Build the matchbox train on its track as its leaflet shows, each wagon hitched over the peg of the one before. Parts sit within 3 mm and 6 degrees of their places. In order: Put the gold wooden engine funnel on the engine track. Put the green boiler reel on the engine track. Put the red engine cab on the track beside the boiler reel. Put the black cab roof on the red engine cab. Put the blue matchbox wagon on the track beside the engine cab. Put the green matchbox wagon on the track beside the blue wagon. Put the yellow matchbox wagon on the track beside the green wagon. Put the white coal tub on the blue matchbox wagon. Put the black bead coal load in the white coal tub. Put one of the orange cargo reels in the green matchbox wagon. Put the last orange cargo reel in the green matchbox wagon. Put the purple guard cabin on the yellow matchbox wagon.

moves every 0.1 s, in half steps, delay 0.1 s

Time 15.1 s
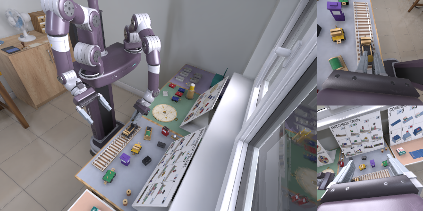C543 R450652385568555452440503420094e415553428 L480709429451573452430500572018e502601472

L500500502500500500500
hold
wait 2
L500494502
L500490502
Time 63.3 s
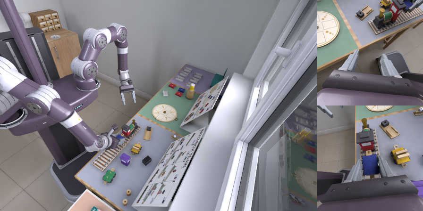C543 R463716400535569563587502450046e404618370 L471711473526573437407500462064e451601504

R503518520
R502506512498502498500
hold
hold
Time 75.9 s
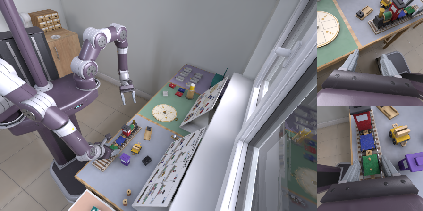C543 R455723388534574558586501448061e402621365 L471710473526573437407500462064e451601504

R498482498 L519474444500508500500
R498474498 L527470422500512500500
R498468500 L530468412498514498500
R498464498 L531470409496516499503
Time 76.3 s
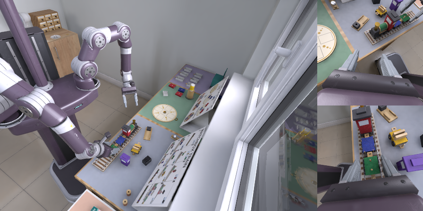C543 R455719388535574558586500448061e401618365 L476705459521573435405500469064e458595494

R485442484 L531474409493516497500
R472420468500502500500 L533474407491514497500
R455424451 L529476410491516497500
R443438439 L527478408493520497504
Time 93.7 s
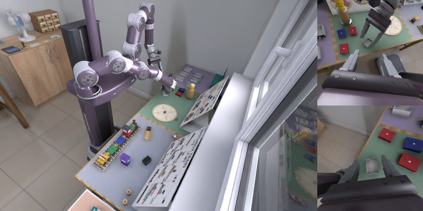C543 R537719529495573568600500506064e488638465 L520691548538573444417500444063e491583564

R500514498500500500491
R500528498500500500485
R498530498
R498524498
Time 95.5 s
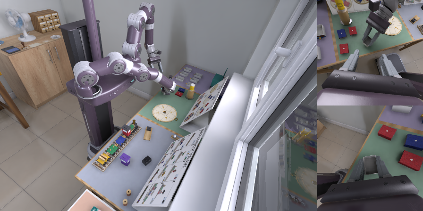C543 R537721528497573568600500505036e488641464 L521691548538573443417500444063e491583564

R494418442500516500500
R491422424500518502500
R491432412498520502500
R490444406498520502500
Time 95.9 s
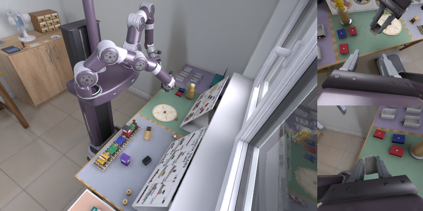C543 R536704514507573568600500491036e484619458 L520691548538573443417500444063e491583564

R489452402498520502500
R491458400498520502500
R491462398500518502500
R490466394500520502500
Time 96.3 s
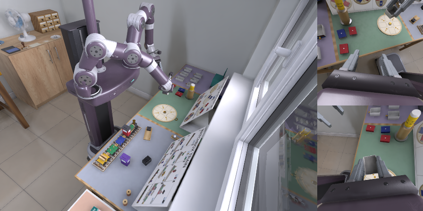C543 R534694493517573566597500475036e477604446 L520691548538573443417500444063e491583564

R490470392498520502500
R490476392498520500500
R490482392498520500500
R489486390498522502500e472482454
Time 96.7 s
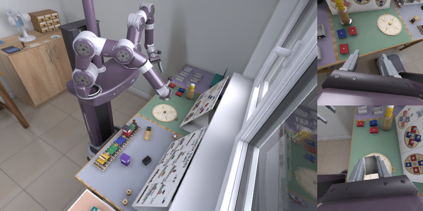C543 R532688470527573562591500460036e470595434 L520691548538573443417500444063e491583564

R490494394498520502500e476490457
R490504420498512500500e488498467
R496510452500506500500e499504480
R498510478e502506489
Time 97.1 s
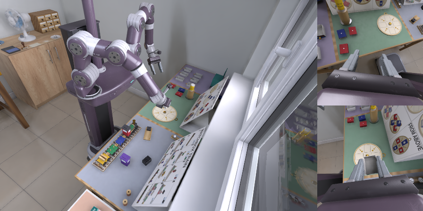C543 R530687450534573559586501449036e465593425 L520691548538573444417500444063e491583564

Re500502498
hold
hold
hold
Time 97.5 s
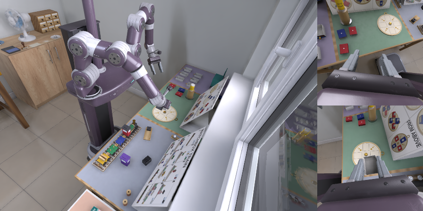C543 R530688449534574558586501448036e466594424 L520691548538573444417500444063e491583564

hold
B499498500
B496491500
R495498497 B492480500
B487470501
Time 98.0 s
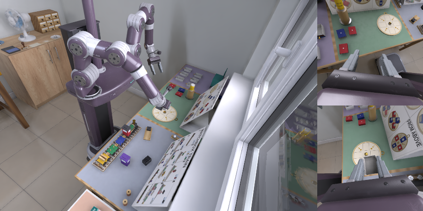C543 R529688448534574558586501448036e464594423 L520692547538573443417500444063e490583563

B483461501
B480454501
B477449501
B475443501
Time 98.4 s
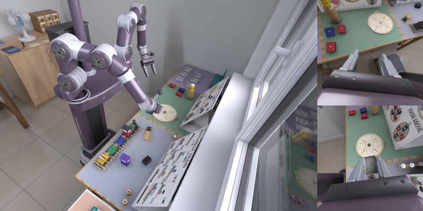C543 R514688437534573559586501449036e450593412 L504691536539573444417500444063e475583553

B475441501
B474440501
B475442501
B476445501
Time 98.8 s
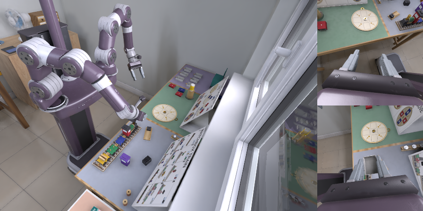C543 R491688421534573559586501449036e427593396 L481691520539573444417500444063e452583536

B479451501
B481456501
B484464501
B488473500
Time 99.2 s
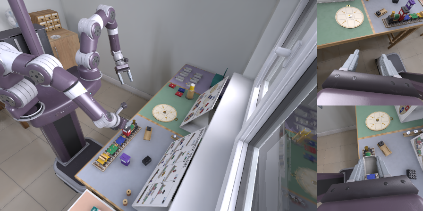C543 R471688407534573559586501449036e407593382 L461691506539573444418500443063e432583523

B493483500
hold
hold
hold
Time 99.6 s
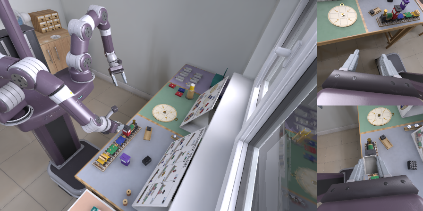C543 R463688402534573559586501449036e400593377 L453691501539573444418501443063e424583517

hold
hold
hold
hold
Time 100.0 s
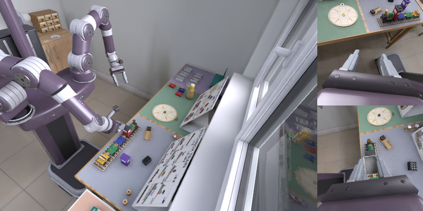C543 R464688403534574559586501449036e400593377 L454691501539573444418500443063e425583517

hold
hold
hold
hold
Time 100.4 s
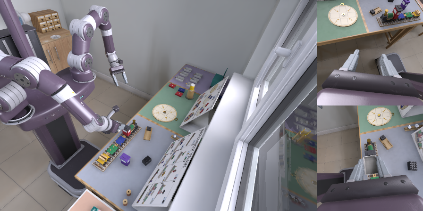C543 R464688403534574559586501449036e400593377 L454691502539573444418500443063e425583517

hold
R498516498
R495536497
R496558499
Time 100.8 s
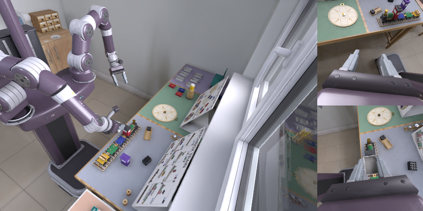C543 R464690403533574559586501449036e401594377 L454691501539573444418500443063e425583517

R496576501
R498576500
R500566502500502498500
R501556504
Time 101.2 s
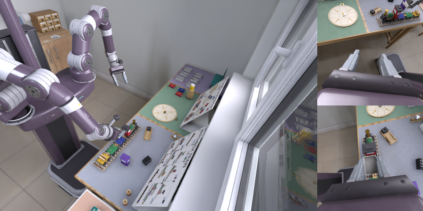C543 R464705403533574559586502450036e406605376 L454691501539573444418500443063e425583517

R499544504
R498528502
R500514500
hold
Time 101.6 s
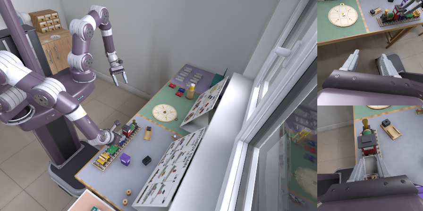C543 R464715404534573559586501449036e408614376 L454691501539573444418500443063e425583517

R498500500
hold
hold
hold
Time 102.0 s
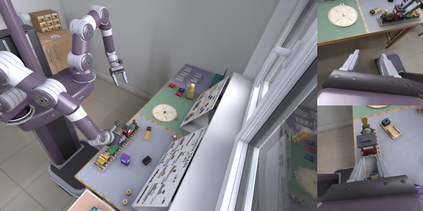C543 R464716404534573559586501449036e408614376 L454691501539573444418500443063e425583517

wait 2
R500500498
hold
R499502496
R499504496
R500506498
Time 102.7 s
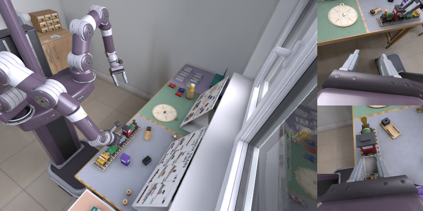C543 R464716403534573559586501449036e409615376 L454691501539573444418500443063e425583517

R500506500
R498506500
R498506498
R500506498500502500500
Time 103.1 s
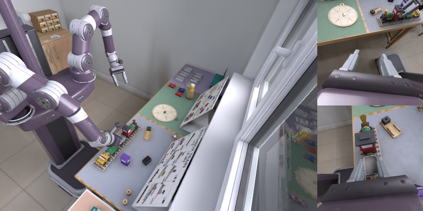C543 R464718404534574559586501449036e409616376 L454691501539573444418500443063e425583517

hold
R498500500
hold
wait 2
R498500498500500500515
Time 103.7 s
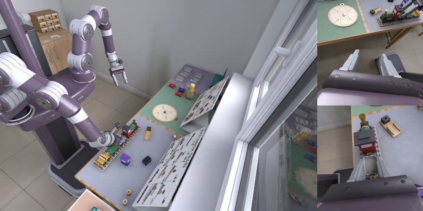C543 R464718404534574558586501448036e409617376 L454691501539573444418500443063e425583517

hold
hold
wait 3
R498494500
R500488500
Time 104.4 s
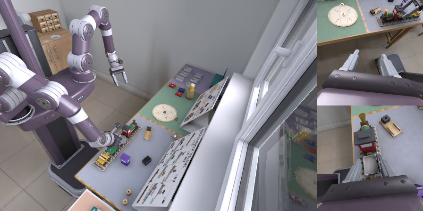C543 R464719403534574558586501448051e409617376 L454691501539573444418500443063e425583517

R500476498
R507468493
R534466474498504500500
R561470455494510503503
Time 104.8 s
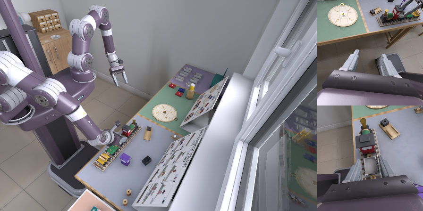C543 R465714403535574558586501448051e409613376 L454691501539573444418500443063e425583517

R576480446493514505500
R583490441493514505503
R583498439492514503500
R581504440492516503500
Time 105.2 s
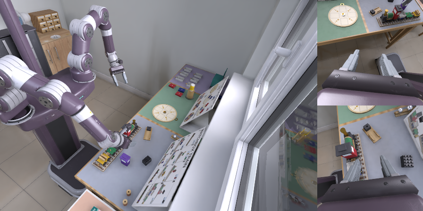C543 R481710392537577552581501441057e416613372 L454691501539573444418500443063e425583517

R579508442494516503500
R577514442494516503500
R565522452494512503500
R547524466494510501500
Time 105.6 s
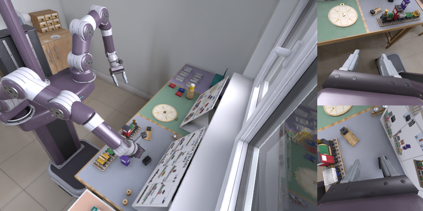C543 R499712379539581544574502432057e425622367 L454691501539573444418500443063e425583517

R525518480
R509510492
R502504498
hold
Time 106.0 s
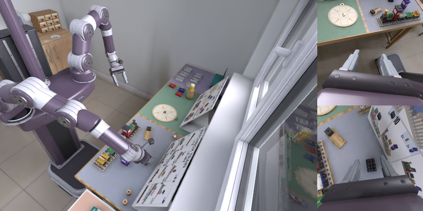C543 R506716374540582541571501429057e428630366 L454691501539573444418500443063e425583517

hold
hold
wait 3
R496496501
hold
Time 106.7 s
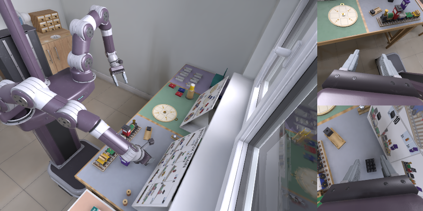C543 R506717374540582540571500429057e428630366 L454691501539573444418500443063e425583517

hold
hold
R494514499500500500492
R492528499502498500486
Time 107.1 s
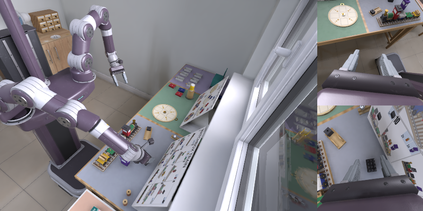C543 R506717374540582540571500429057e428630366 L454691501539573444418500443063e425583517

R494530499
R496524499500500500500
R496512501
hold
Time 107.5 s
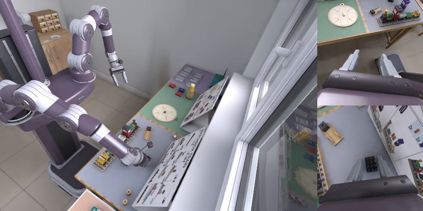C543 R505723374540582541571501430043e428635365 L454691501539573444418500443063e425583517

hold
R498498498500500500483
hold
hold
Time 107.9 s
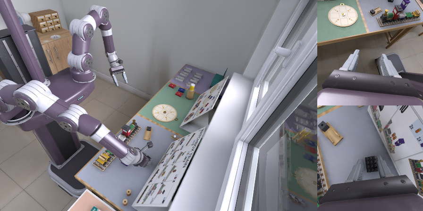C543 R505723374540582541571501430030e428636365 L454691501539573444418500443063e425583517

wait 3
R498494500
R496488501
R492470503500498500500
R484454511500496500500
